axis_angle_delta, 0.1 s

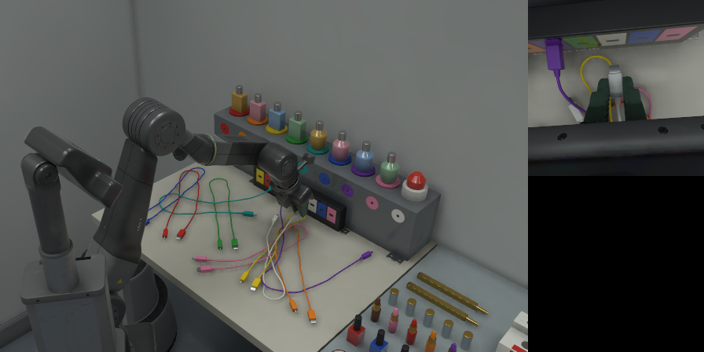R 337 -554 55, 25 -36 -90, -81 -58 0, 15. Base. Camera -969 -167 1068, 81 -18 -55, -20 -98 2

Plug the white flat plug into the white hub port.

position: 0.4 -0.4 0.0; rotation: 0.55 0.41 0.72 0.2; gripper: 0.0
base: 0.0 0.0 0.0
